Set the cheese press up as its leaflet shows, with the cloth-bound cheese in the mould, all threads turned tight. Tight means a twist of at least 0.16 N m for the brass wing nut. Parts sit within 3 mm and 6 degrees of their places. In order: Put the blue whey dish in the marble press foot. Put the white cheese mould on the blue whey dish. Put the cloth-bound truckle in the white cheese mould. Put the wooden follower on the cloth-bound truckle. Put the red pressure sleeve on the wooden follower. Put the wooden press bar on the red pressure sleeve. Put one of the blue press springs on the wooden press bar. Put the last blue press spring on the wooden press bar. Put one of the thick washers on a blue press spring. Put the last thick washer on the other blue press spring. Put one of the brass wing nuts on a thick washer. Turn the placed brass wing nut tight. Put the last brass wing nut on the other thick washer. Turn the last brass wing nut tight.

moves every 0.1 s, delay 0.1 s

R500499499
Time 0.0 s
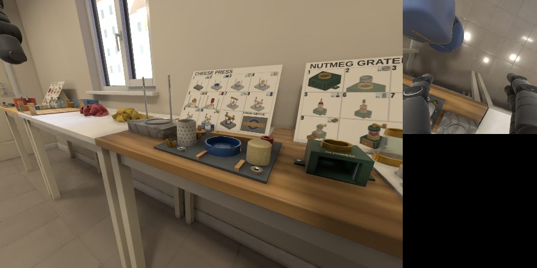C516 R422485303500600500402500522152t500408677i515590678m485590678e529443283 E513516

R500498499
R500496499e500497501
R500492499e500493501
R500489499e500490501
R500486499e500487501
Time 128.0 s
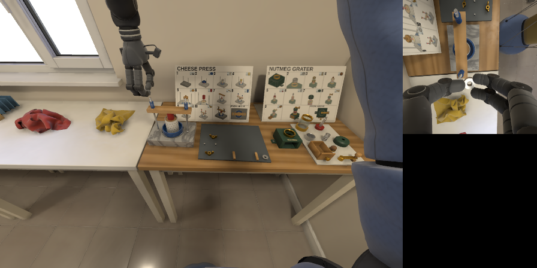C542 R448565385500600499484499401012t500480659i515515661m485513660e549457341 E494542

R496508505i500491494m500495497
R498505500t500506497i500492495
hold
Rm500496498
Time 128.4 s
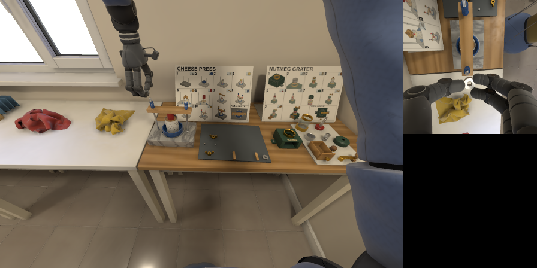C542 R446568388500600500484500401012t500479659i515515661m485512660e546459343 E494542

hold
hold
R500499500
R502500501498500500500
R504501502496500500500
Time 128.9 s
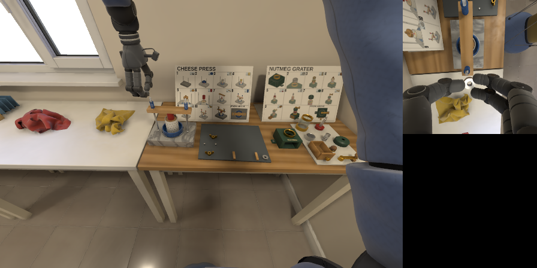C542 R446568388500600500484500401012t500479659i515514661m485512660e546459343 E494542

R504502502495500500500
R503502501495501500500
R503503501496500500500
R502504500496500500500
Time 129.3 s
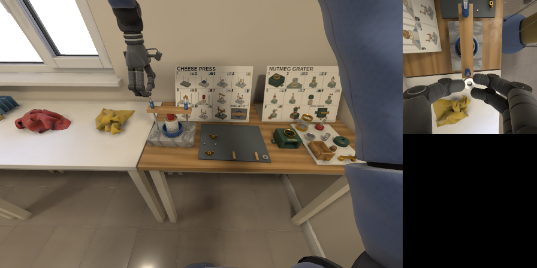C542 R447569389499600493484493402012t500479659i515514661m485512660e546461344 E494542

R501505500497500499500
R500504499498500499500
R499503499
R499502499
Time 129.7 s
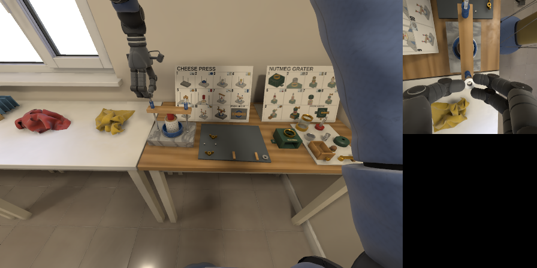C542 R448571390500599489484489402012t500479659i515514661m485512660e546463346 E494542

R499502499
R499502498
R499502498
R499502499
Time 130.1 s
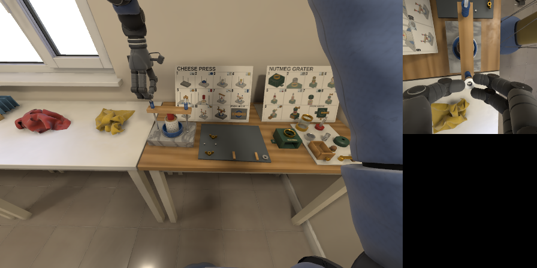C542 R448573390500599489484489402012t500479659i515514661m485512660e546464347 E494542

R499502499
R499503499
R499504498
R499504498
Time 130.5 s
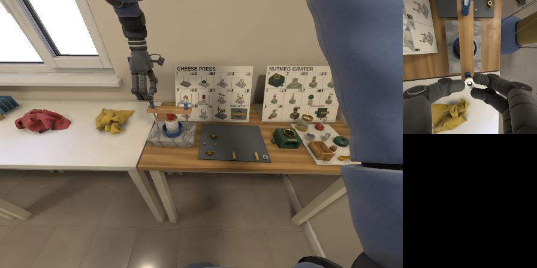C542 R448574390500599489484489402012t500479659i515515661m485512660e546465347 E494542

R499504499
R499505499
R499505499
R499503499
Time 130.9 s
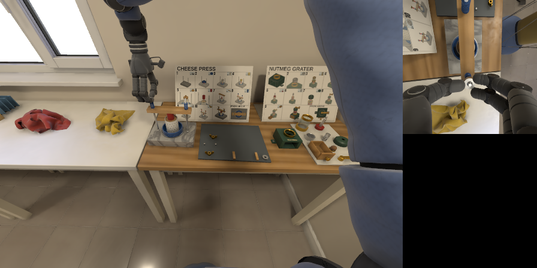C542 R448576390500599489484489402012t500479659i515514661m485512660e546466348 E494542

hold
hold
hold
Rt500503499i500495498m500498499
R499498499t500501500i500499500m500499500
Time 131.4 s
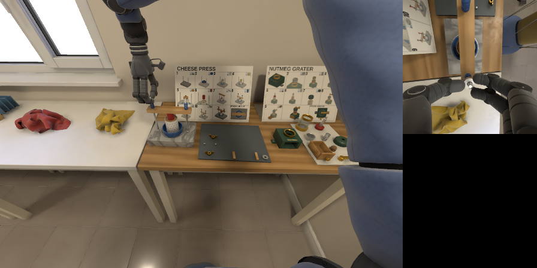C542 R448578390500599489484489402012t500479659i515514661m485512660e546467349 E494542

Rt500498500i500502500m500502500
R499496498t500497500i500503500m500503500
R500489498502500500500t500495500i500504500m500505500
R502481498504500500500t500492500i500510500m500511500
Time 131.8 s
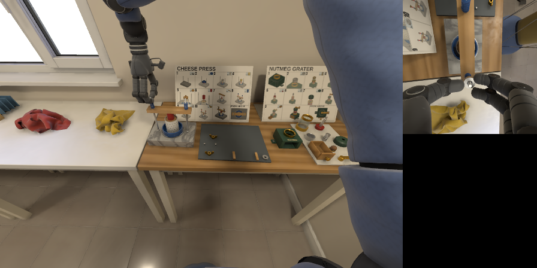C542 R448577389500599489484489402016t500477659i515517661m485515660e546466349 E494542

R512476494506500500500t500486500i500517499m500517499e515483488
R524476490506500500500t500486507i500521507m500522508e527481486
R537481487505499500500t500489507i500515507m500516507e540483487
R546489485504498500500t500495505m500510506e548488490
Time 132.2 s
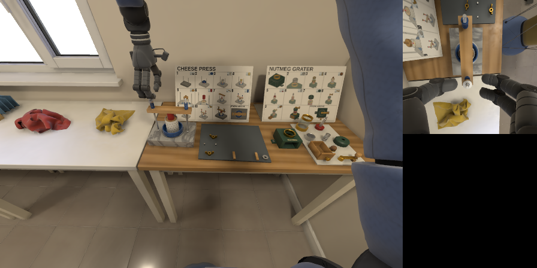C542 R456567387500600497484497401050t500462663i515535665m485534665e553459344 E494542

R550496484e551493492
R550499483500498500500t500499501i500501501e550497492
R549503483
R549505483500498499500t500500499
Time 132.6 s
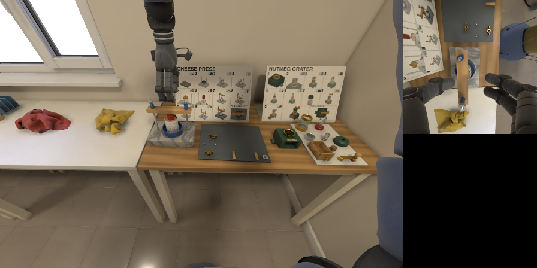C542 R477566381499600500487500401058t500459667i515540668m485540668e575455339 E494542

R549507483500497499500t500501499
R549508483t500500501e546504489
R549510484499498499500t500499501e545505487
R549511484499497499500e545508487
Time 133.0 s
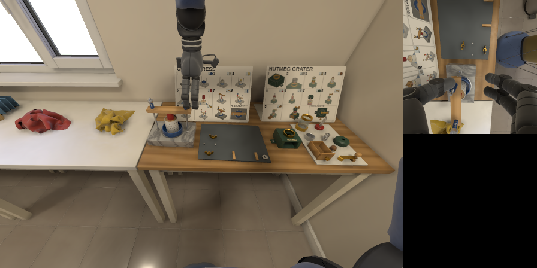C542 R498570374499600500490500401059t500459667i515540668m485540668e596457335 E494542

R548512484499497499500e545510487
R548514484500498499500e545512487
R547516484500498499500e544514487
R547517484500497499500e544515485
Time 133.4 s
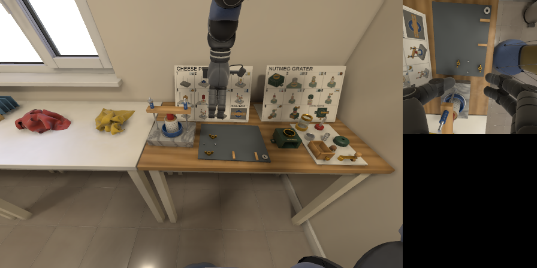C542 R519576368499600500494500400059t500459667i515540668m485540668e616460328 E494542

R547518485e543517484
R546519485499498499500e543519484
R545521485499497499500e542522484
R544523485e542524484
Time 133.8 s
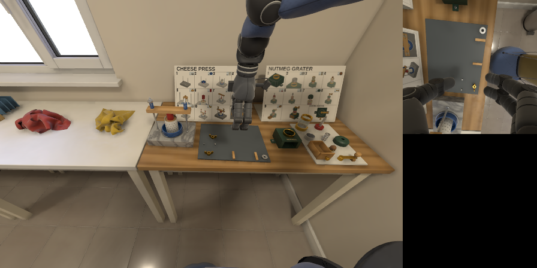C542 R539585362499600500498500400059t500459667i515540668m485540668e634467322 E494542

R543525485500498499500e540526484
R542527486500498499500e538527483
R539530487500498499500e536528484
R535531488500498499500
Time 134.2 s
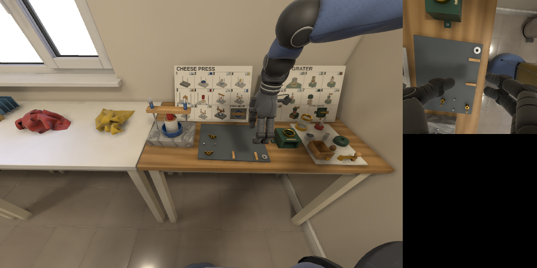C542 R557596356499600500501500400059t500459667i515540668m485540668e651477314 E494542

R529531490
R523529492500499499500
R516525493
R510520495e511515498
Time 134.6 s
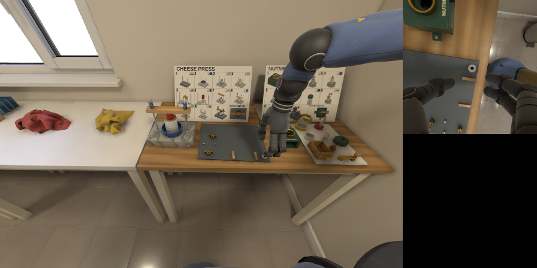C542 R569610352499600499503499400059t500459667i515540668m485540668e662489310 E494542

R506514497e507510499
R503509498e505508500
R501503499501500500500e504506498
R499500499
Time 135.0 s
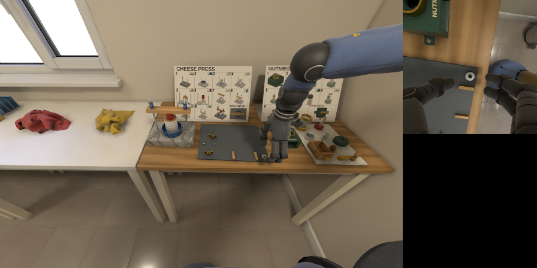C542 R572616351500600499503499400059t500459667i515540668m485540668e664494310 E494542

hold
hold
hold
hold
R500503499t500504495i500495493m500495493e504509501
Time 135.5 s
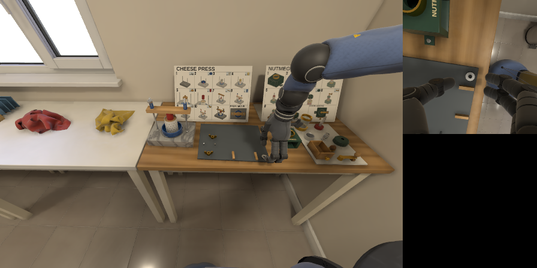C542 R572616351500600500503500400059t500459667i515540668m485540668e665494310 E494542

R500507499t500505492e504515504
R499510500i500496493m500495494e504518506
R499511500i500496497m500496497e505518505
R499512499i500496499m500496499e503516505
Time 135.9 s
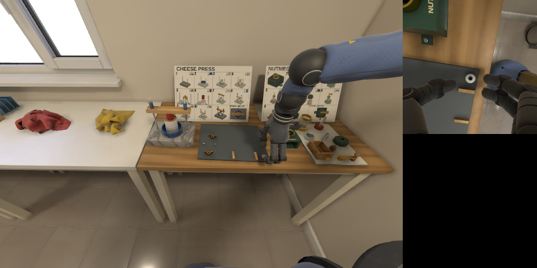C542 R572620352500600500503500400048t500464659i515535661m485534661e665498312 E494542

R499511498t500501500i500496500m500495500
R499510498t500503500i500495500m500495500
R499508499t500504500i500495500m500495500
R500506499t500504500i500495500m500495500
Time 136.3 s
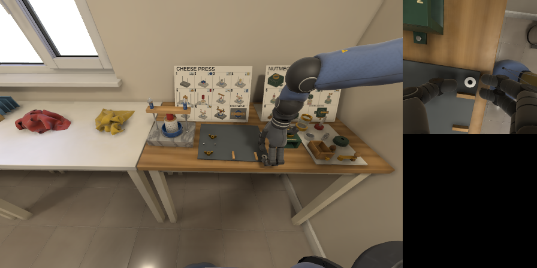C542 R572625351500600500503500400041t500465659i515529660m485529660e666502314 E494542

R500504499t500505500i500495500m500495500
R499501499t500505500i500495500m500495500
Rt500505500i500495500m500495500
Rt500504500i500495500m500495500
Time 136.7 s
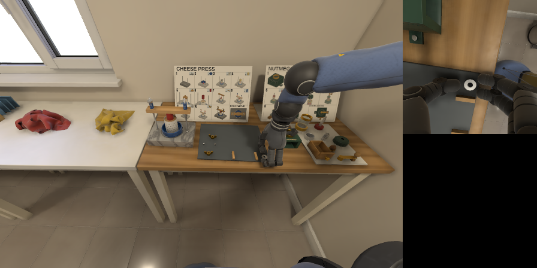C542 R572627351500600500503500400030t500471659i515523660m485523660e666503315 E494542

Rt500504500i500495500m500495500
Rt500504500i500495500m500495500
Rt500504500i500495500m500495500
Rt500505500i500495500m500495500
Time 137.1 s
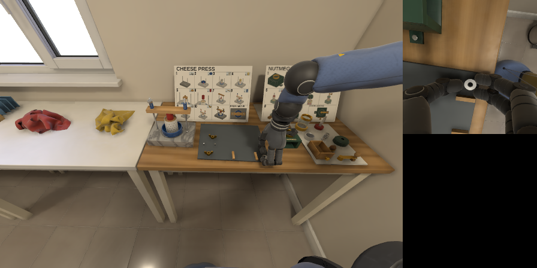C542 R572627351500600500503500400019t500476659i515518660m485517660e666503315 E494542

Rt500505500i500495500m500495500
Rt500505500i500495500m500495500
Rt500502498i500498498m500498498
Rt500505496i500495497m500496497
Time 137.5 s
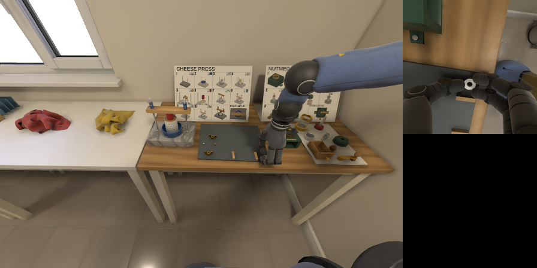C542 R572627351500600500503500400013t500479660i515514661m485514661e666503315 E494542

Rt500508494i500493495m500494495
R499498499m500493496
R498491500500500499500t500509496i500491495m500492496
R496481500
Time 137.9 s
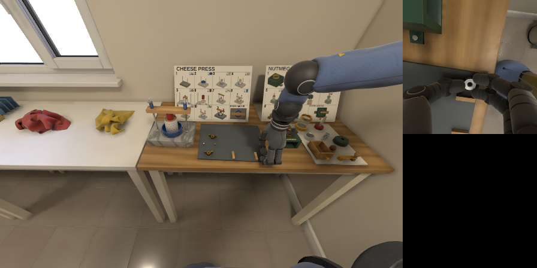C542 R572627351500600500503500400012t500480658i515515661m485514660e666503315 E494542

R488472503e492483499
R479467506e485477505
R469463510e477473511
R464463512e472472514
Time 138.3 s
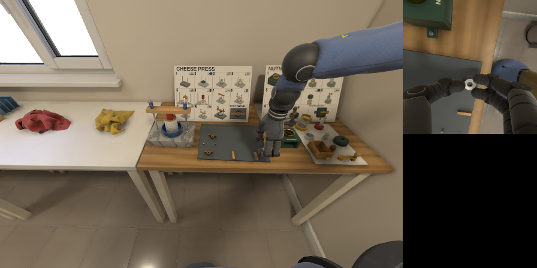C542 R566615354501600500503500400012t500480658i515515661m485514660e661496316 E494542

R460464513e469473515
R459465514e468474516
R459467514e467476515
R458468514e466478515
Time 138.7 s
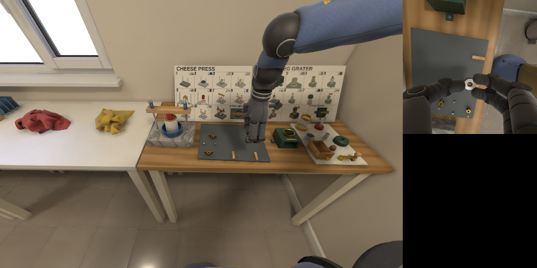C542 R549600360501600500503500400012t500480658i515515661m485514660e647483323 E494542

R457470514e465480514
R456470515e464480514
R456471515e464482513
R455471515e463483512
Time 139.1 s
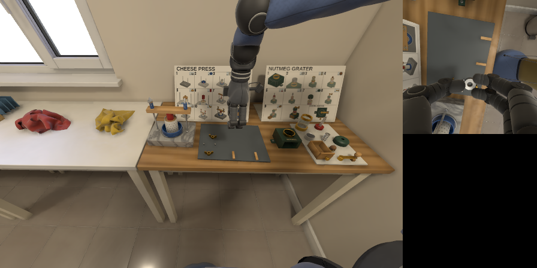C542 R532587366501600500503500400012t500480658i515515661m485514660e631472329 E494542

R455472515e462485511
R455473515e461486511
R454474515e461487511
R454475515e459488510
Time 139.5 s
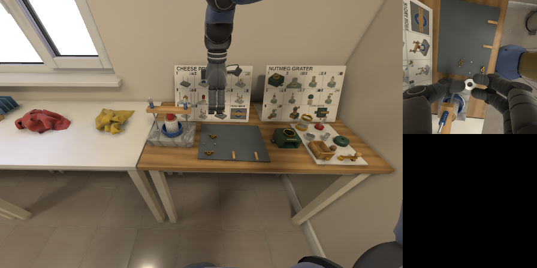C542 R513576373501600500503499400012t500480658i515515661m485514660e613464334 E494542

R454477515e458490510
R454479515e458492509
R458484514t500508497i500490494m500491495e461494508
R463489512
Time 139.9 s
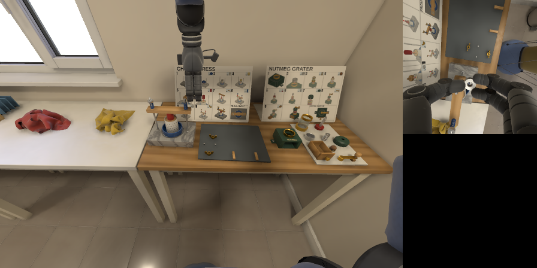C542 R494567380501600499503499400012t500480658i515515661m485514660e595459337 E494542

R471496509
R478503507
R488507504
R495507500
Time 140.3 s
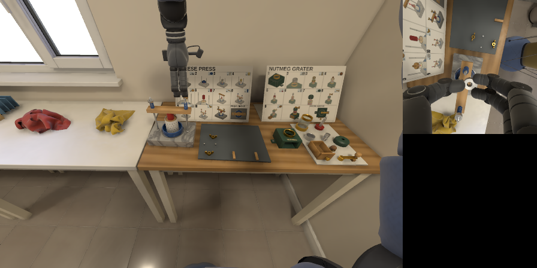C542 R483567384501600500503500400012t500480658i515514661m485513660e582458340 E494542

hold
R500500498
R499499499
hold
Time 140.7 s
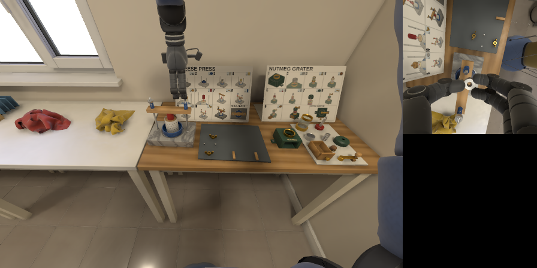C542 R483568384501600500503500400012t500480658i515514661m485513660e582459341 E494542

hold
hold
R500499499
R502499501
R503500502499500500500
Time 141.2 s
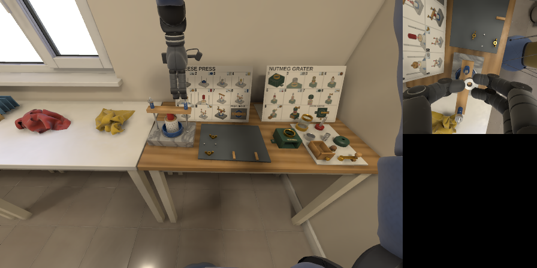C542 R483568385501600500503500400012t500480658i515514661m485513660e582459342 E494542

R504501502
R503502502
R503501501499500499500
R502502501
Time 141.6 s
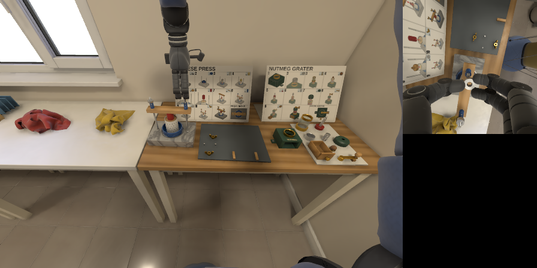C542 R485569386500600499503499400012t500480658i515514661m485513660e583460342 E494542

R501503501
R501504501
R501504500499500500500
R500503499
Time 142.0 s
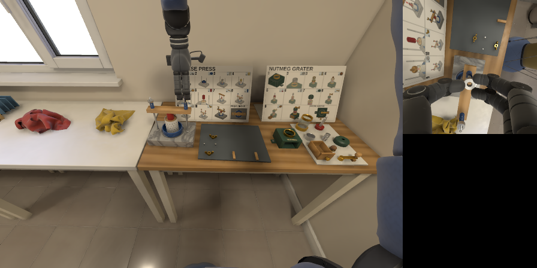C542 R486571387501600498503498400012t500480658i515514661m485513660e583461343 E494542

R499502499
R498502498
R499502498
R499501499
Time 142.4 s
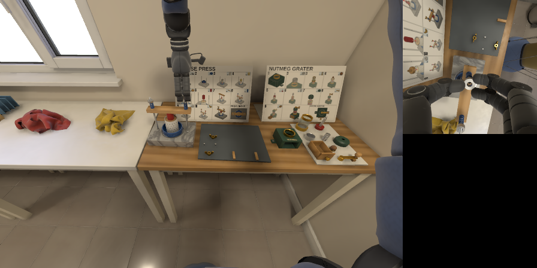C542 R486573387501600497503497400012t500480658i515514661m485513660e583462344 E494542

R499501499
R499502499
R499502499
R499503499
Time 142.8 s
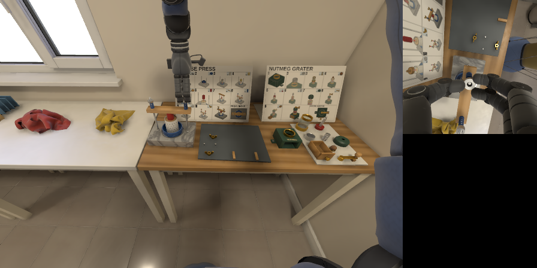C542 R486574387501600497503497400012t500480658i515514661m485513660e583463344 E494542

R499504498e499501501
R499504498
R499504499
R499504499
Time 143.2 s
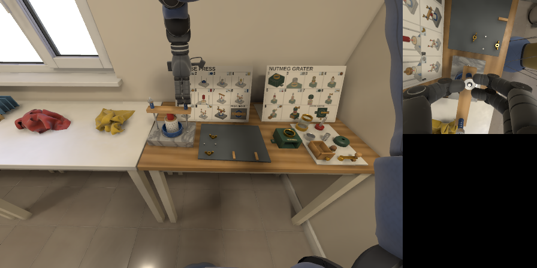C542 R486576387501600497503497400012t500480658i515514661m485513660e582463344 E494542

R500504499
R499503499
R499501499
hold
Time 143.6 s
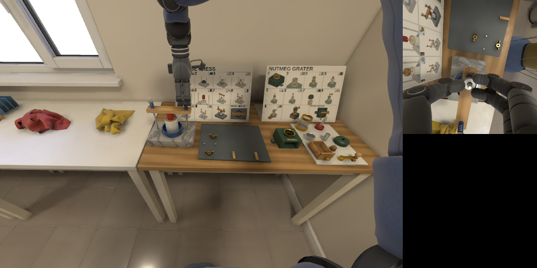C542 R486578387501600497503497400012t500480658i515514661m485513660e583464345 E494542

hold
Rt500504499i500494497m500495498
R499498499t500500499i500499500m500499500
R499497499t500498500i500502500m500502500
R499495498t500497500i500503500m500503500
